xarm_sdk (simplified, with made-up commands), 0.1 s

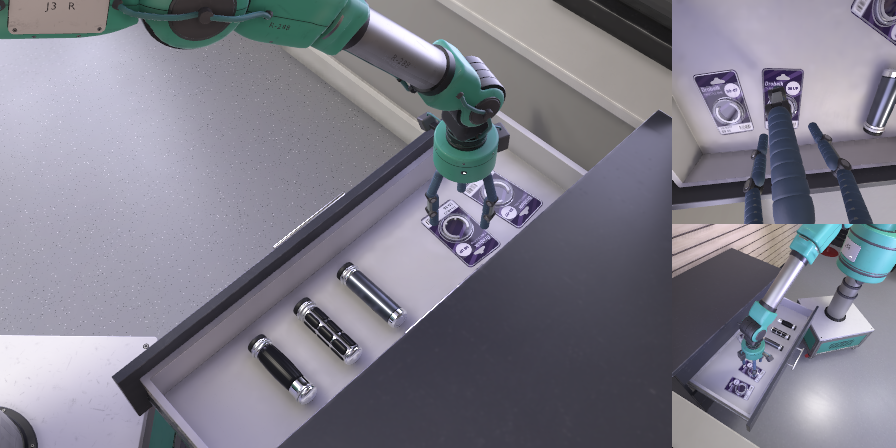R 816 414 68, 0 0 -100, -8 -100 0, 84. Camera 726 -460 1307, -8 56 -82, 100 5 -7
arm.set_servo_cartesian([816.0, 413.5, 68.3, 179.9, -0.1, -4.9])
arm.set_gripper_position(559)

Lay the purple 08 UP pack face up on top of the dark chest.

arm.set_servo_cartesian([812.6, 417.0, 43.6, 179.9, -0.1, -4.8])
